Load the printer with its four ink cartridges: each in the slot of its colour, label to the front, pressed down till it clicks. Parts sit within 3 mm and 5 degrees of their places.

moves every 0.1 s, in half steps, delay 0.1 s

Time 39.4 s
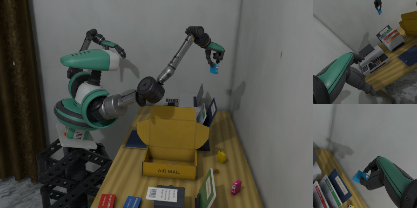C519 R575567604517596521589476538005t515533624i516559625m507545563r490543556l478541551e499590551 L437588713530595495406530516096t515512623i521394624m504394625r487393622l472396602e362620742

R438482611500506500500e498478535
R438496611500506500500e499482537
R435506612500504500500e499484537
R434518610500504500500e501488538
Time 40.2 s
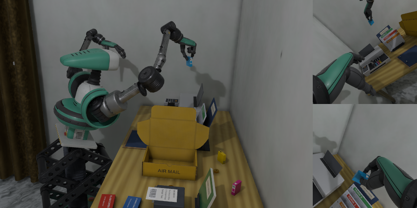C519 R548571650519596519592476530005t515533624i516559625m507545563r490543556l478541551e499582567 L437588713530595495406530516096t515512623i521394624m504394625r487393622l472396602e361620742

R436554596501506502500e499494552
R435558593502506501500
R434566589500504500500
R435570585500504500500
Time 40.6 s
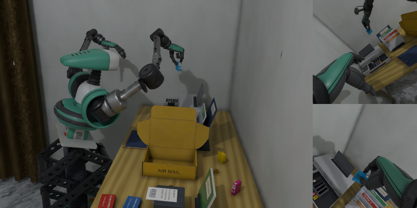C519 R534583671519596518593476527005t515533624i516559625m507545563r490543556l478541551e499581577 L437588713530595495406530516096t515512623i521394624m504394625r487393622l472396602e362620742

R438576582500504500500e495504559
R439580578500504500500e492506560
R440584574500504500500e492510562
R442590570e493518567
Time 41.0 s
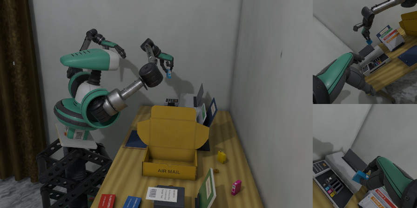C519 R521599688520596517594476524005t515533624i516559625m507545563r490543556l478541551e498582590 L437588713530595495406530516096t515512623i521394624m504394625r487393622l472396602e362620742

R443594566500502500500e492522562
R446598561e492528560
R450600556e491530558
R452606550e492536556
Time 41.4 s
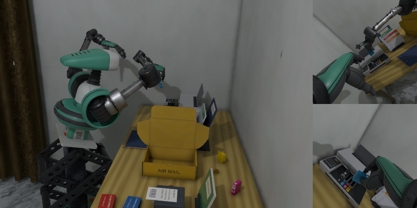C519 R510620702520596517595476522005t515533624i516559625m507545563r490543556l478541551e497587603 L437588714530595495406530516096t515512623i521394624m504394625r487393622l472396602e362620742

R453612545e499554554
R457614539e503570553
R463616533e504586551
R469614526e504596543
